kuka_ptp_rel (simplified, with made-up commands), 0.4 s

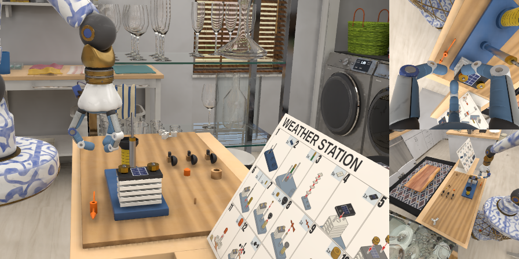R joints 40 6 3 125 0 49 -38, 331 -203 1034, 0 1 -100, 100 1 0, 30, tips 0 -23 133, 20 12 133, -20 12 133. Torso joints 580. Base. Camera 281 -1132 1336, 26 93 -27, 96 -26 3

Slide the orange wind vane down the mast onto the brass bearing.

PTP_REL {A1 5.04, A2 10.09, A3 0.76, A4 5.26, A5 -0.88, A6 -15.40, A7 -0.30}
GRIP(30.0)
